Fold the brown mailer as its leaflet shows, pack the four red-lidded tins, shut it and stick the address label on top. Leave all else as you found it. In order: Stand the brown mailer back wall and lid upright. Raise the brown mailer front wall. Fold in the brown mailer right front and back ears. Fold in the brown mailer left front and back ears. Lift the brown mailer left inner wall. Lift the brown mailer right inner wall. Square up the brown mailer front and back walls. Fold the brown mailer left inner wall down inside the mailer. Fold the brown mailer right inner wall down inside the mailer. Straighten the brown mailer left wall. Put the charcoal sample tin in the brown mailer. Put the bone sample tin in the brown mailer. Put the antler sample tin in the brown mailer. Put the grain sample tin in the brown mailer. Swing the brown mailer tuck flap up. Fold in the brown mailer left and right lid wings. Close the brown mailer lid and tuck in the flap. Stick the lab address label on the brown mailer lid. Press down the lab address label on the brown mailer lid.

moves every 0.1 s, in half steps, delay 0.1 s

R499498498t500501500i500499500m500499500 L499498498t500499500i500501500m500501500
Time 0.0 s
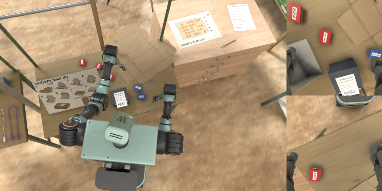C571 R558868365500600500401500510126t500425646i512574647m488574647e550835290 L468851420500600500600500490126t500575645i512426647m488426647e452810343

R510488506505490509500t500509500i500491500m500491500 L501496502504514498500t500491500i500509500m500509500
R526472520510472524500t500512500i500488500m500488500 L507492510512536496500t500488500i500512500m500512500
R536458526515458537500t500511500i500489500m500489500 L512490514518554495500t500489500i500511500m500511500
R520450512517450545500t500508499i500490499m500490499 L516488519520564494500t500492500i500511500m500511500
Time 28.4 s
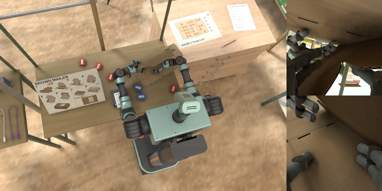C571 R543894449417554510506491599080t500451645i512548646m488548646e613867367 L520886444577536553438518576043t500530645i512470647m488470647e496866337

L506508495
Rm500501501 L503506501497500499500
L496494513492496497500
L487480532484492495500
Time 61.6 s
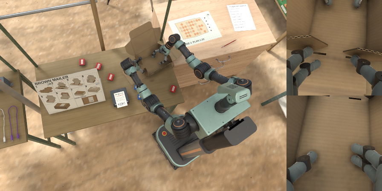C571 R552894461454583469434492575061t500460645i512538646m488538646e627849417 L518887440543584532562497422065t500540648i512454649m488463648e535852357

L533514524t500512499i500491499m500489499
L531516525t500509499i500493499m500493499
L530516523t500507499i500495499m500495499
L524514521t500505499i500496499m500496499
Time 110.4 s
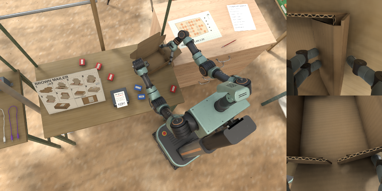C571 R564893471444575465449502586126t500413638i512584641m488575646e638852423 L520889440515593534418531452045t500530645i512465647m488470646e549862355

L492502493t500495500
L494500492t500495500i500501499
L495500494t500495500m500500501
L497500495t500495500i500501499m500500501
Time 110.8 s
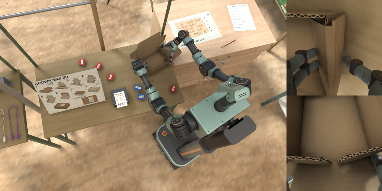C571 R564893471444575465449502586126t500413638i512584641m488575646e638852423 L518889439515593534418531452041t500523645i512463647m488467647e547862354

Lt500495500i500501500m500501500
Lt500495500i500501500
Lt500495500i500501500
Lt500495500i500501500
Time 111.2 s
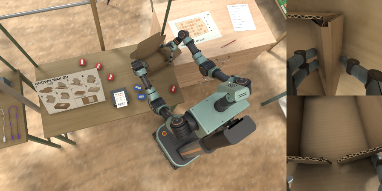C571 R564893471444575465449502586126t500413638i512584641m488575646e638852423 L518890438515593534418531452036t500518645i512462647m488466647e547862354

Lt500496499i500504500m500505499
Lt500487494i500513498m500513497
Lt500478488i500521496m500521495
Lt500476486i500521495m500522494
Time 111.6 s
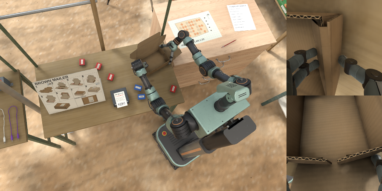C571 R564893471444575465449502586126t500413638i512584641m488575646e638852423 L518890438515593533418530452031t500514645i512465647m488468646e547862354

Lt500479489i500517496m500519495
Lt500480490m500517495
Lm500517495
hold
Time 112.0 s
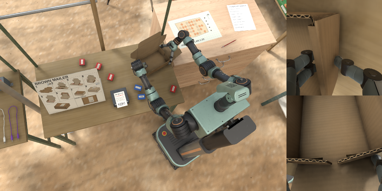C571 R565893471444575465449502586126t500412638i512584641m488575646e638852423 L517890438515593533418530452014t500507642i512475645m488477645e547862354

hold
hold
hold
hold
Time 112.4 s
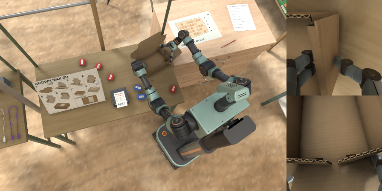C571 R565893471444575465449502586126t500412638i512584641m488575646e638852423 L517890438514593533418530452012t500506642i512476645m488477645e547862354

hold
hold
hold
hold
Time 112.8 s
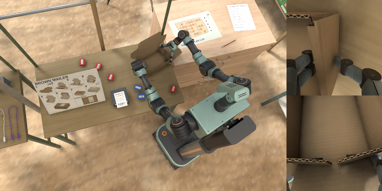C571 R565893471444575465449502586126t500412638i512584641m488575646e638852423 L517890438514593533418530452012t500506642i512476645m488477645e547862354

L507500505498500505500
L508504507496498509500
L509506509492498511500
L508508507492498511500
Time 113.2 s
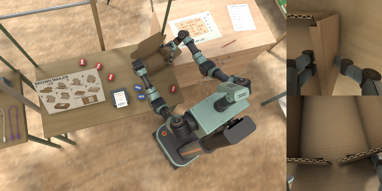C571 R565893471444575465449502586126t500413638i512584641m488575646e638852423 L517891438511594532417526451012t500506643i512477645m488478645e549862355

L509510504495498507500
Rt500502501m500501500 L508516503
Rt500503502i500492504m500499501 L505520502500500500500
Ri500491504m500498501 L505520502
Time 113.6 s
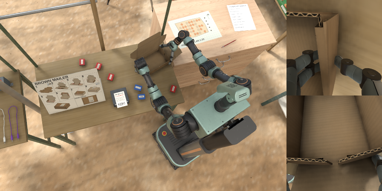C571 R565893471444575465450502586126t500413638i512585641m488576645e638852423 L517891438506596529417520449012t500507643i512478644m488479644e551861356

L505516502500502496500
Rt500502501 L505508502503502492500
Ri500492504m500499500 L505502502507502487500
L504498500511504483500
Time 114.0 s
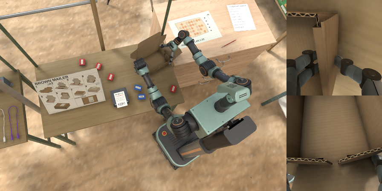C571 R565893471444575465450503586126t500413638i512584641m488576646e638851423 L517891438508595530417523450012t500507643i512477644m488478644e550862356

Rt500503502i500491505m500498501 L504496500512506480500
Ri500492504m500499501 L503496501511506483500
Rt500503501i500493503 L504496503512504485500
Rm500501500 L505496502510502488500
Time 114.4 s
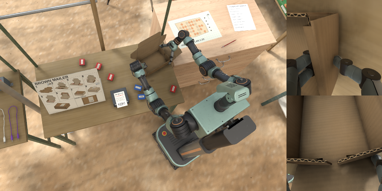C571 R565893472444575465450502586126t500412638i512584641m488575646e638852423 L517891438520591536419536454009t500505642i512479644m488479644e545863352

Rt500502501i500494503 L508498503503500496500
Rt500504502i500491504m500498500 L509498504495498507500
Rt500507504i500488505m500495501 L510498506489496514500t500481490i500513496m500517495
Rt500512506i500485507m500492503 L510496506489496517500
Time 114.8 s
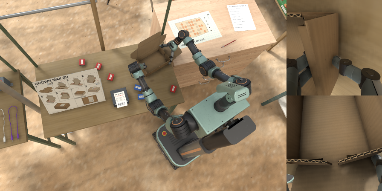C571 R565893471444576466450502586126t500413638i512584641m488575646e638852423 L517891438521590537419538455007t500504642i512479644m488480644e544863352

Rm500492503 Lt500480489m500516495
Rt500508504i500488506m500493503 L509496504497500504500i500509497m500513495
Rt500504503i500489505m500495502 L506498503
Rt500502501i500491504m500497501 Lt500480488
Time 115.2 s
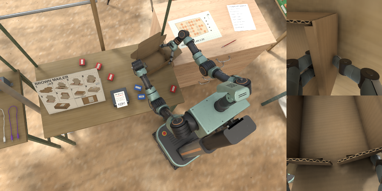C571 R565893472444575466450502587126t500416639i512583642m488574646e638852423 L517891438513594532417528451004t500504643i512482644m488483644e548862354

Rt500502501i500493503m500498501 L506498503502500499500
Rt500501500i500498501m500499500
Rt500501500i500501500m500501500
Rt500499499i500502499m500502500
Rt500497498i500502498m500503499
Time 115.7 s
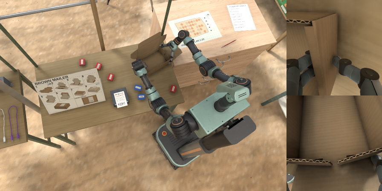C571 R565893471444575466450503587126t500415639i512586640m488576645e638852423 L517891438513594532417528451004t500504643i512482644m488482644e548862354

Rt500495497i500502498m500503499
Rt500486489i500509493m500518488
R499502494497498499500t500483485i500516488m500527480
Rt500486487i500516488m500528478 Lt500479488i500513495m500516494
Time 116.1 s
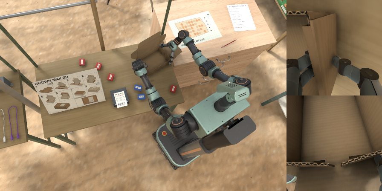C571 R565894471444575465450503587126t500408634i512591636m488582643e638852423 L518891438513594532417528451004t500503642i512481644m488482644e548862354

Rt500495495i500510492m500513489 L502496499t500485492i500509497m500513496
Rt500499500i500502499m500503498 Lt500487494i500508498m500511497
R503496496i500498501m500501499
Rm500501499 Lm500512496
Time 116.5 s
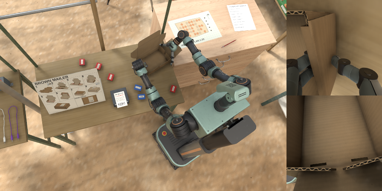C571 R564894471445575464449504586126t500399626i512604628m488600630e638852423 L518891439513594533417529451005t500502643i512480645m488481645e548862354

Rt500501500i500498501 Lt500486493i500510497m500514496
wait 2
Ri500502499m500501499
R501504497505500497500
R499512498511498494500
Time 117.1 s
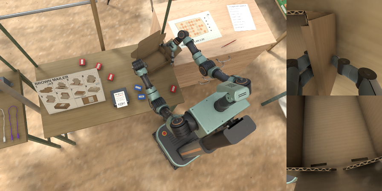C571 R565894471445575464449504586126t500399626i512600630m488600630e638852423 L518891439513594533417529451005t500502644i512480645m488481646e548862354

R496516497513496495500
R500514500513496495500
R515508508i500498501
R533496519504500498500
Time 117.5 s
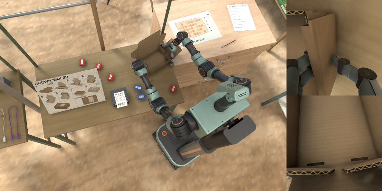C571 R565897471448580470448498585126t500399626i512603628m488600630e637853421 L518891439513594533417529451005t500502644i512480645m488481646e548862354

R547470530
R553444533
R558420538i500501499
R554416535
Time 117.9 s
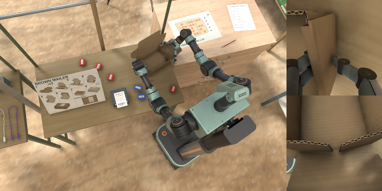C571 R572892477448580471448498585126t500399626i512600630m488600630e642852424 L518891439513594533417529451005t500502644i512480645m488481646e548862354

R536438522
R514476506
hold
hold
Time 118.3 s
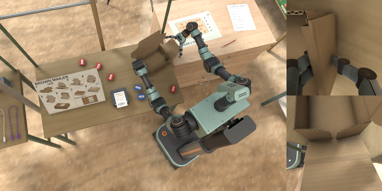C571 R580881482448580471448498585126t500399626i512600630m488600630e645849429 L518891439513594533417529451005t500502644i512480645m488481646e548862354

R500498496
hold
R507488487t500508508i500491506m500491506
R517472473t500511510i500487508m500487508
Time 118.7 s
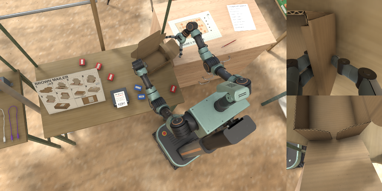C571 R580881482448580470448498585126t500399626i512599630m488600630e645849429 L518891439513594533417529451005t500502644i512480645m488481646e548862354

R525458462t500512510i500487508m500487508
R524454456499498503500t500513509i500490506m500490506
R517454455497496508500t500513509i500488508m500488508
R510458454498494513500t500512507i500489507m500489507
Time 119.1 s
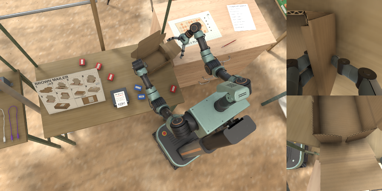C571 R584873474447580470448497585126t500414639i512585639m488585639e649854426 L518891439513594533417529451005t500502644i512480645m488481646e548862354

R493464456495492521500t500511505i500489506m500489506
R473476460491488530500t500510503i500488503m500488503
R456484464490486537500i500489502m500489502
R448490466491486539500i500487501m500487501
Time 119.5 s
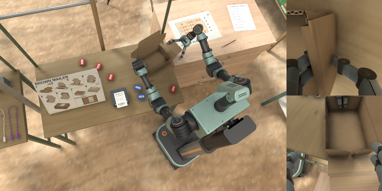C571 R581866466438569464443492582126t500428645i512571646m488571646e653858424 L518891439513594533417529451005t500502644i512480645m488481646e548862354

R443492469492488536500t500503500i500488500m500488500
R441494472493490531500t500507500i500489500m500489500
R438494476494492523500t500510500i500489500m500489500
R437496479497494515500t500510500i500489500m500488500
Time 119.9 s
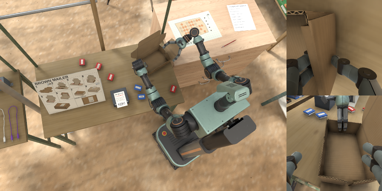C571 R568865460426549454439482577102t500436646i512555647m488555647e648860420 L518891439513594533417529451005t500502644i512480645m488481646e548862354

R436498481498496510500t500509500i500489500m500489500
R434500482t500508500i500491500m500496500
R437502483t500508500i500496500m500495500
R439508482t500509500i500497500m500496500
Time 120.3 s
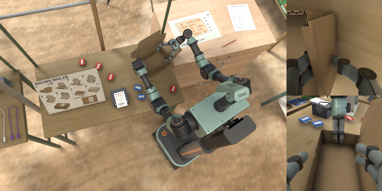C571 R556865457425546452439480576083t500446646i512544647m488546647e641858419 L518891439513594533417529451005t500502644i512480645m488481646e548862354

R441512481t500510500 Lt500487493m500515495
R442518479t500502500i500496500m500497500
R442520476t500510499i500489499m500490499
R444526475t500502500i500500499m500499500
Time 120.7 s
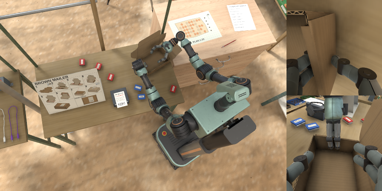C571 R543868453425546452439480576071t500454646i512541647m488542647e633855417 L518891439513594533417529451005t500502644i512480645m488481646e548862354

R451528476i500501500m500499500
R456528476t500499499i500505500m500504500
R459528478t500500499m500503500
R464528478
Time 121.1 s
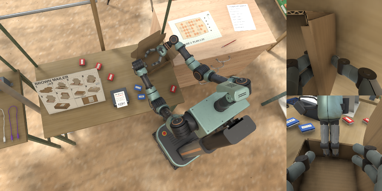C571 R532875448425546452439480576067t500457645i512541646m488541646e626852414 L518891439513594533417529451005t500502644i512480645m488481646e548862354

R467526476
R473526478
R480520483
R491508491
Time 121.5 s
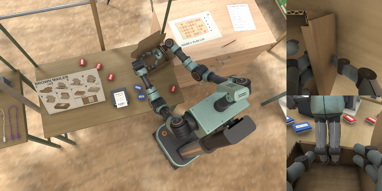C571 R526880445425546452439480576067t500457645i512542646m488542647e623850413 L518891439513594533417529451005t500502644i512480645m488481646e548862354

hold
hold
R504498498
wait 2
R505496497
R507494496
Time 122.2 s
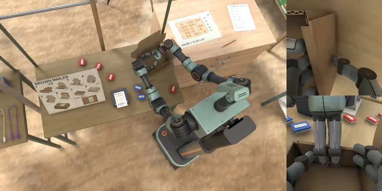C571 R525881444425546452439480577067t500457645i512542646m488542647e622850412 L518891439513594533417529451005t500502644i512480645m488481646e548862354

hold
hold
hold
R497498495 Lt500489495i500507498m500512496
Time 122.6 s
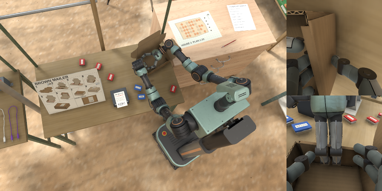C571 R526881444425546452439480577067t500457645i512542646m488542647e623851412 L518891439513594533417529451005t500502644i512480645m488481646e548862354

R492500493 Lt500493497i500504499m500509497
R488502490500498500500 Lt500496498i500502499m500507497
R489504492 Lt500498499i500501500m500506498
R495510496 Lt500499500i500501500m500504499
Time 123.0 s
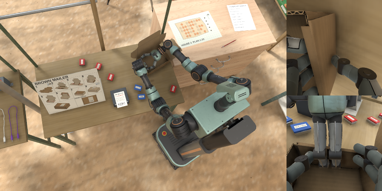C571 R524881443425546452438480576067t500457645i512542646m488542647e621849412 L518891439513594533417529451006t500503644i512479645m488480645e548862354

R501516497 Lt500499500i500500501m500503499
R504518498 Lt500499500
R504518498 Li500499500m500502500
R507524501 Lt500499500
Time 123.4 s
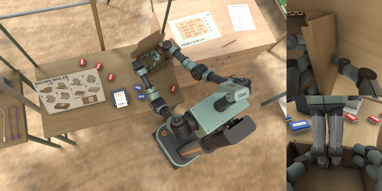C571 R524884443425545452438479576067t500457645i512542646m488542646e621848413 L518891439513594533417529451008t500504645i512478646m488480646e548862354

R510530502t500499501
R513538504i500500501 Lt500497499i500501500m500504499
R514544506 Lt500498499i500501500m500503499
R515550508
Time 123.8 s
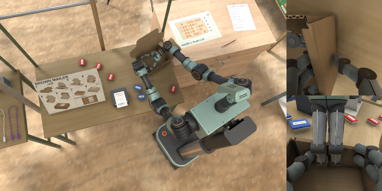C571 R524884443424543452439475575070t500456646i512543646m488543646e621847414 L518891438513594533417529451008t500504645i512478646m488480646e548862354

R516556510t500501500i500498501 Li500499500
R516556510 Li500499500m500504499
R514552511i500496501
R511536508
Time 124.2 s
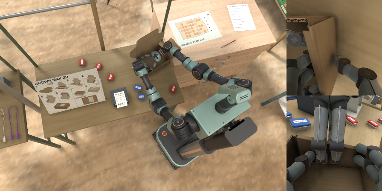C571 R525885443423542452439471573071t500457646i512545646m488543646e622846415 L519890438513593533417529451009t500504645i512477646m488479646e548862355

R505518504i500494501 Li500501500
R501500502
R500486500i500494501
R511478503
